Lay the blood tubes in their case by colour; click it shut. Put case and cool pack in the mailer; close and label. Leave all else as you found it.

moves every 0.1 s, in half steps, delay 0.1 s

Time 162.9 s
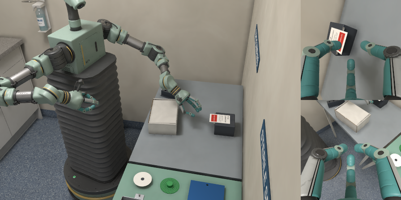C535 R418713555566558549529541413016t500484647i514508647m486508646e309682537 L551767602569556454429541443044t500530646i526485646m474485647e496720697

hold
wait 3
L499498504
R501498506 L501498506
hold
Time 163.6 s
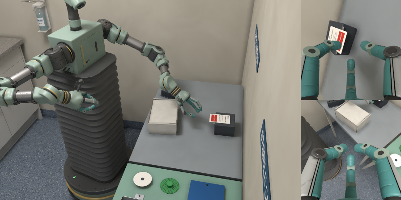C535 R418713556566558549529541413016t500484647i514508647m486508646e309682537 L551767601569557456429541442044t500530646i526485646m474485647e495720695

hold
R499496504
hold
hold
B500499501
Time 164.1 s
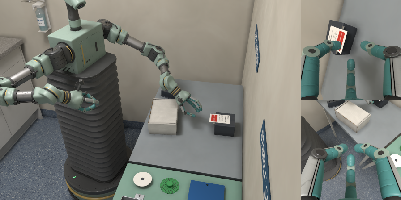C535 R418713556566558549529541413016t500484647i514508647m486508646e310682537 L551767602569557456429541442044t500530646i526485646m474485647e495720696

B504492508
B511479520
B518465534
R502504487502500500500 B523455543
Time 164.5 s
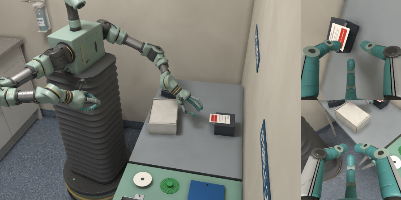C535 R423712552563558551533540414016t500484647i514508647m486508646e316682526 L554767604571557459432541439044t500530646i526485646m474485647e493720693

B525451546
B523455542
B518465533
L496494515498500500500 B510480520
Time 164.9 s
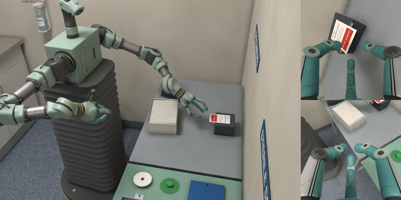C535 R435714534557557559542542419016t500484647i514508647m486508646e329682504 L560768601575557468439542432044t500530646i526485646m474485647e490720687

R496488523
hold
hold
hold
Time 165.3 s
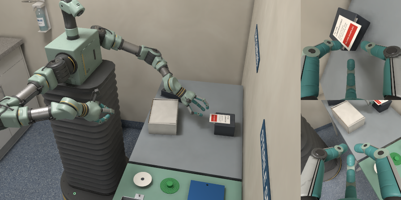C535 R438713536556558560544541420016t500484647i514508647m486508646e334682497 L561767605576557469441541430044t500530646i526485646m474485647e489720687

L500500488
hold
hold
hold
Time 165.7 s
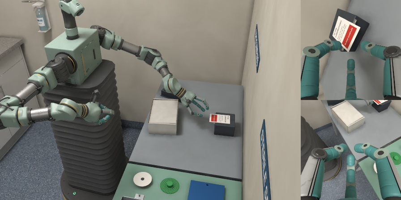C535 R438714534556557560544541420016t500484647i514508647m486508646e334682497 L561768603576557469441541431044t500530646i526485646m474485647e489720686

hold
hold
hold
hold
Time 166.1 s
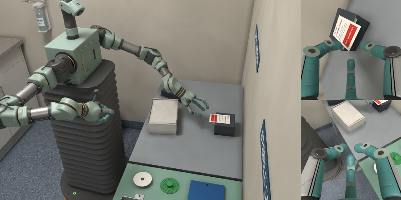C535 R438713535556557560544541420016t500484647i514508647m486508646e334682497 L561767604576557469441541431044t500530646i526485646m474485647e489720686

hold
hold
L510506496
L523518490
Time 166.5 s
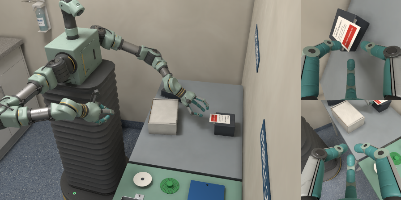C535 R438713534556557560544541420016t500484647i514508647m486508646e334682497 L561767603576557469441541431044t500530646i526485646m474485647e489720686

L537530481
L545536476
L541532479
L532524484
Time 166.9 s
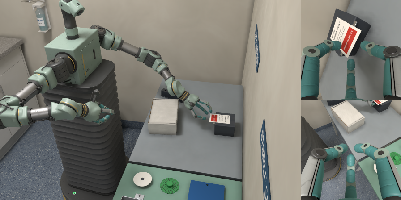C535 R438713535556557560544541420016t500484647i514508647m486508646e334682497 L566772601576557469441541431044t500530646i526485646m474485647e489721680

L525518490
L519514493
hold
L506504499
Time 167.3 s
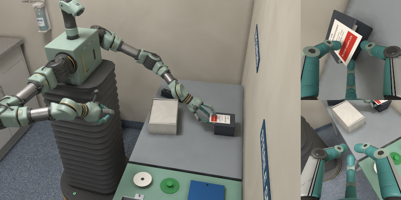C535 R438713535556557560544541420016t500484647i514508647m486508646e334682497 L571776598576557469441541431044t500530646i526485646m474485647e488721673

hold
hold
hold
Lt500496500i497502500m504502500
hold
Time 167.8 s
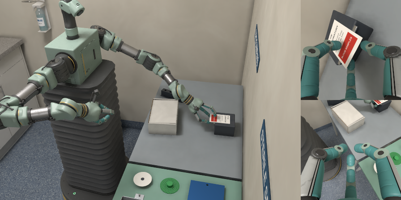C535 R438713535556557560544541420016t500484647i514508647m486508646e334682497 L571776598576557469441541431044t500530646i526485646m474485647e488721672

Lt500495500i497502500m505503500
Lt500495500i496502500m505503500
Lt500496500m505503500
Lt500496500i497502500m505503500
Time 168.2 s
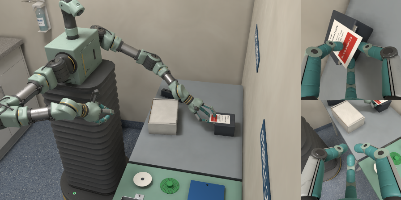C535 R438713535556557560544541420016t500484647i514508647m486508646e334682497 L571776598576557469441541431032t500524646i522487646m480488647e488721672

Lt500496500i497502500m505503500
Lt500496500i497502500m505503500
Lt500496500i496502500m505503500
Lt500495500i496502500m505503499
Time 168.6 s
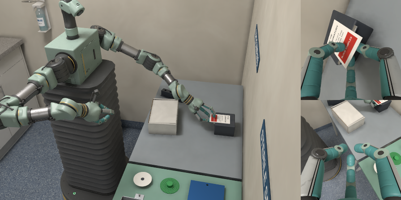C535 R438713535556557560544541420016t500484647i514508647m486508646e334682497 L571776598576557469441541431020t500518646i518490646m486492647e488721672

Lt500496500i496502500m505503499
Lt500495500i496502500m505503500
Lt500495500i496502500
Lt500495500i496502500m504502500
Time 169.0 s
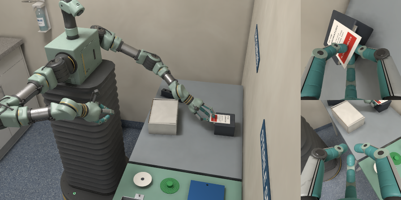C535 R438713535556557560544541420016t500484647i514508647m486508646e334682497 L571776598576557469441541431011t500513646i514492646m491495647e488721672

Lt500495500i496502500m505503500
Lt500495500i496503500
Lt500495500i501500500
Lt500498499i497502499m503502498
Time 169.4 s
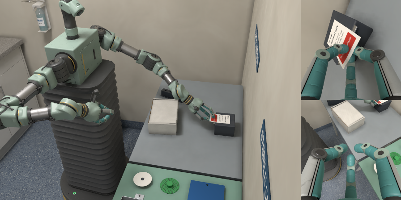C535 R438713535556557560544541420016t500484647i514508647m486508646e334682497 L571776598576557469441541431003t500509647i511493647m494497648e488721672

Lt500494496i492505495m508505494
Lt500490494i487508492m513508491
Lt500492495i490506494m511506493
Li490506494
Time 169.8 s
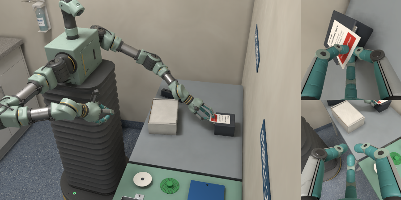C535 R438713534556557560544541420016t500484647i514508647m486508646e334682497 L571776598576557469441541431001t500508646i510494646m495497647e488721672

Lt500491495i489507493m512507492
Lt500490495i487508493m513508491
Li487508492m514508491
hold
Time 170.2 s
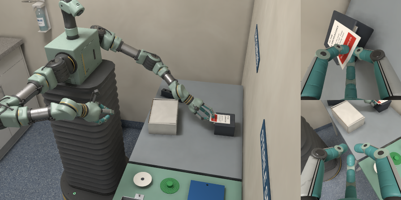C535 R438713535556557560544541420016t500484647i514508647m486508646e334682497 L571776598576557469441541431000t500508646i510494646m496497646e488721672

hold
R517504515503498504500t500501500i499499500m501500500 L494484503m513508491
R538514532506496509500 L492466503e510482510
R566532553509496517500 L490448504e515474518
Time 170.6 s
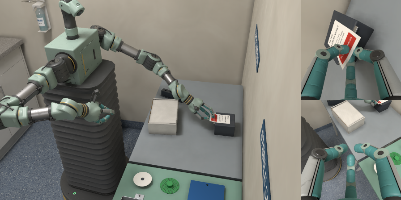C535 R439714535555557560544542420016t500484647i514508647m486508646e335682497 L571776598576557469441541431000t500507646i509494646m496497646e488721672

R587548570510496521500 L487436504t500492496i490506495m511507493e516470524
R602560582510496525500 L485434505t500494497i493504496m509506494e516472524
R610570586509498527500 L481436505e513474526
R611574588509500529500 L477436506
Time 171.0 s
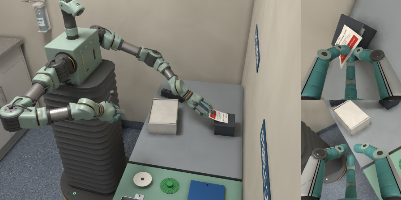C535 R452721545547560565541551424015t500485647i513507647m487508646e352680491 L570767599576557469441541431000t500507646i508495645m496497646e490717676

R611578590509500529500 L473436509
R610578593507502531500 L469436509
R610578593508502533500 L470436511500504502500
R612574594507504537500e694518541 L462430515505516507500
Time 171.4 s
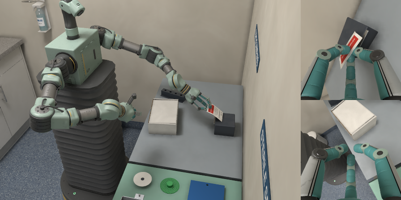C535 R469734558537563568532560427014t500485647i513507647m487508646e381680488 L566758599576557469441541431000t500507646i508495645m496497646e492714681

R612570594507504539500e691520558 L454426526513532514500
R615564598506506544500 L438428539518550521500
R615558600506508544500 L426434555518562523500t500493496i492505495m510506493
R609548601504510546500 L418446565516568524500t500492495i490505494m511507492
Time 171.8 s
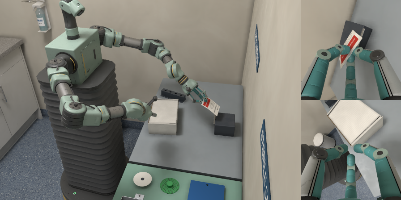C535 R486745572524567570516568429014t500485647i513507647m487508646e410683496 L559748602566565461428540444000t500507646i508495645m496497646e494706690

R596540597504510544500 L413454570512570522500t500491495i489506494m513508492
R571532583503510538500 L410464568510568521500t500490495i489506493m513508491e489438597
R546526565501508528500 L410470564505568517500
R523516541501506516500 L409474559502566514500
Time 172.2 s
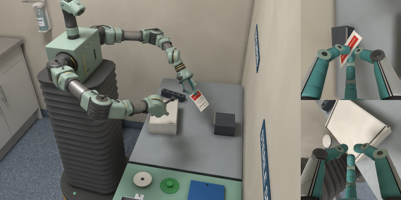C535 R500752587511570570496571430014t500485647i513507647m487508646e433687511 L545742612541574447409534476000t500507646i508495645m496497646e494695707

L406478553498566513500
L400484546494568511500
L397490538490570510500
R498498500 L392500523483574507500
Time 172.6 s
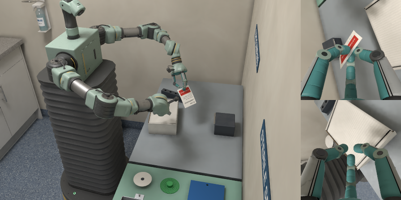C535 R502754590509571570491571430014t500485647i513507647m487508646e439688516 L528739621512575436405527513000t500507646i508495645m496497646e489691722

L390512509478574504500
L394528488471572499500
L404544474466566494500
L428552472466552490500
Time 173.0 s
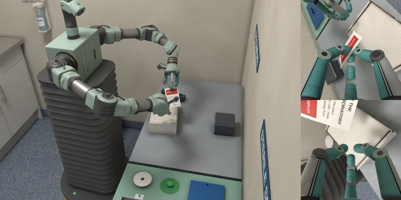C535 R502754591509571570491571430014t500485647i513507647m487508646e439688516 L514741621488568428414529541000t500507646i508495645m496497646e486697725

L451552478470536489500t500494497i493504496m509506494
L474536488480522491500
L487520496
L494506499
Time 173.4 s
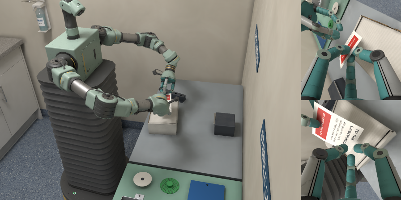C535 R502754591509571570491571430014t500485647i513507647m487508646e439688516 L506748618476558422425540552000t500507646i508495645m496497646e483709724

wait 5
R496498499 L498498498
hold
hold
L496516501
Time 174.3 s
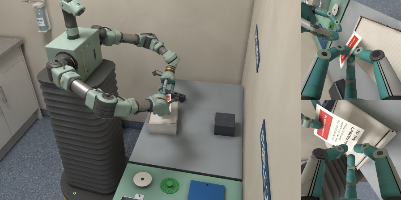C535 R502754590509571570491571430014t500485647i513507647m487508646e438688516 L506749617476557422426541553000t500507646i508495645m496497646e483710724

L497534505
L497550509
R498500502 L498556514
R499508518 L499554518
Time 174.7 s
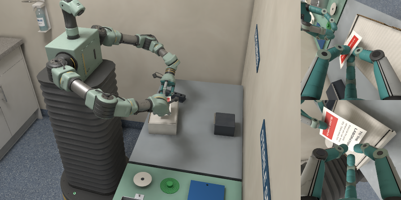C535 R502754590509571570492571430014t500485647i513507647m487508646e438688516 L505754618476557422426541553000t500507646i508495645m496497646e482712724

R503522538498500500500 L500550524
R504536560 L502544524
R507546576 L502542524
R509552584498502500500e545532561 L502538522
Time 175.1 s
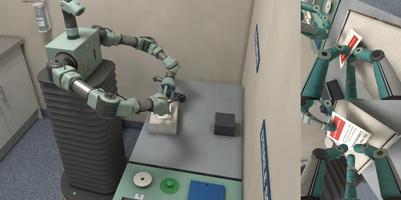C535 R503757596509571570491570429014t500485647i513507647m487508646e441690518 L506762622476557422426541553000t500507646i508495645m496497646e480716724

R509552584e544532563 L499536520
R506548572 L499534518
R503540554 L499530516
R500534536 L498522511
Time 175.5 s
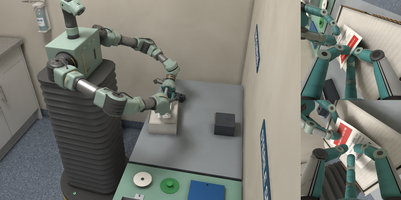C535 R505766608509572569491570429014t500485647i513507647m487508646e447694527 L506768625475557422426541553000t500507646i508495645m496497646e478719725

R498530523
R499528516
R498526513 L498498500
R497520509i500501500
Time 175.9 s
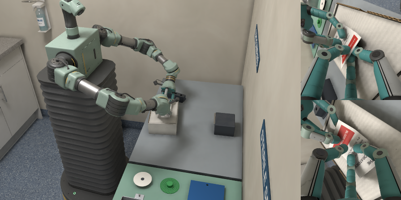C535 R505771612509572569491570429014t500485647i513506646m487508646e449698531 L506771626476557422426541553000t500507646i508495645m495498646e477720725

R497512505498500500500
Ri501504502 Lt500492496i491505495m512506493
Ri502506503m499504502 Lt500491495i490506494m513507492
Ri502507503 Lt500490495i489507493m515508491
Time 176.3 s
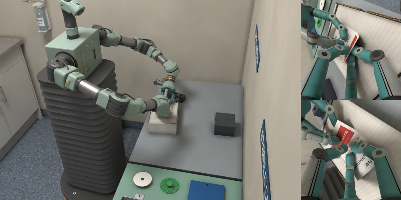C535 R505772613509572569490570429011t500485647i511503645m487504645e449699532 L506771626476557422426541553000t500507646i508495645m495498647e477720725

Ri503508503m499506503
Ri503509503 Lt500492496i492505495m511506493
Ri504510503m499507502 Lt500497499i497502499m504502498
Rm498508503 Lt500501500i501500500m499499500
